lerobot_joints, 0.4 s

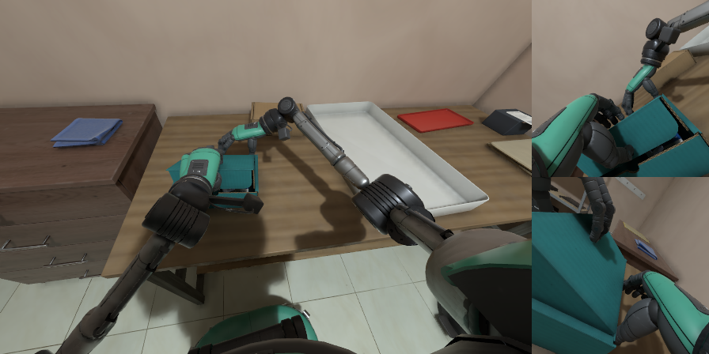R joints 57 22 -35 69 88 -75 -55, 587 -49 872, -4 32 -95, 22 93 30, 78, tips 14 3 126, 19 95 126, 4 95 125, -13 95 121, -27 93 108. L joints 24 20 -46 134 -19 -78 41, 469 11 939, 52 -9 -85, -84 15 -52, 44, tips 15 -18 124, 21 -77 125, 4 -77 125, -12 -78 122, -27 -79 109. Torso joints 223. Base. Head -14 40. Camera 146 -21 1271, 64 -19 -75, -24 -97 4
{"right_j1.pos": 57.2, "right_j2.pos": 21.8, "right_j3.pos": -35.2, "right_j4.pos": 68.8, "right_j5.pos": 88.1, "right_j6.pos": -74.7, "right_j7.pos": -54.6, "right_grip.pos": 81, "right_thumb_x.pos": 14.1, "right_thumb_y.pos": 2.6, "right_thumb_z.pos": 126.3, "right_index_x.pos": 19.4, "right_index_y.pos": 95.5, "right_index_z.pos": 126.2, "right_middle_x.pos": 3.9, "right_middle_y.pos": 95.4, "right_middle_z.pos": 125.1, "right_ring_x.pos": -12.6, "right_ring_y.pos": 95.4, "right_ring_z.pos": 121.3, "right_little_x.pos": -27.1, "right_little_y.pos": 93.2, "right_little_z.pos": 107.6, "left_j1.pos": 23.9, "left_j2.pos": 19.7, "left_j3.pos": -45.7, "left_j4.pos": 134.4, "left_j5.pos": -19.3, "left_j6.pos": -77.6, "left_j7.pos": 41.4, "left_grip.pos": 46, "left_thumb_x.pos": 14.5, "left_thumb_y.pos": -17.7, "left_thumb_z.pos": 124.3, "left_index_x.pos": 20.8, "left_index_y.pos": -77.0, "left_index_z.pos": 125.2, "left_middle_x.pos": 3.9, "left_middle_y.pos": -77.2, "left_middle_z.pos": 125.3, "left_ring_x.pos": -12.5, "left_ring_y.pos": -77.5, "left_ring_z.pos": 121.9, "left_little_x.pos": -27.3, "left_little_y.pos": -79.4, "left_little_z.pos": 109.3, "t1.pos": 223.2, "forward.pos": 0.0, "left.pos": 0.0, "turn_left.pos": 0.0, "pan.pos": -14.3, "tilt.pos": 40.1}

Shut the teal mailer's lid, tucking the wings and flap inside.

{"right_j1.pos": 57.8, "right_j2.pos": 21.8, "right_j3.pos": -34.9, "right_j4.pos": 68.2, "right_j5.pos": 87.9, "right_j6.pos": -74.5, "right_j7.pos": -54.1, "right_grip.pos": 61, "right_thumb_x.pos": 15.4, "right_thumb_y.pos": 14.8, "right_thumb_z.pos": 125.8, "right_index_x.pos": 20.4, "right_index_y.pos": 86.6, "right_index_z.pos": 126.4, "right_middle_x.pos": 3.9, "right_middle_y.pos": 90.5, "right_middle_z.pos": 125.1, "right_ring_x.pos": -12.6, "right_ring_y.pos": 90.7, "right_ring_z.pos": 121.3, "right_little_x.pos": -28.0, "right_little_y.pos": 92.2, "right_little_z.pos": 108.4, "left_j1.pos": 26.0, "left_j2.pos": 17.4, "left_j3.pos": -42.6, "left_j4.pos": 134.4, "left_j5.pos": -8.7, "left_j6.pos": -86.6, "left_j7.pos": 36.2, "left_grip.pos": 31, "left_thumb_x.pos": 17.9, "left_thumb_y.pos": -22.0, "left_thumb_z.pos": 124.2, "left_index_x.pos": 20.8, "left_index_y.pos": -76.6, "left_index_z.pos": 125.2, "left_middle_x.pos": 3.9, "left_middle_y.pos": -77.3, "left_middle_z.pos": 125.3, "left_ring_x.pos": -12.5, "left_ring_y.pos": -77.4, "left_ring_z.pos": 121.9, "left_little_x.pos": -27.0, "left_little_y.pos": -80.0, "left_little_z.pos": 109.3, "t1.pos": 223.1, "forward.pos": 0.1, "left.pos": -0.1, "turn_left.pos": 0.0, "pan.pos": -14.4, "tilt.pos": 40.0}
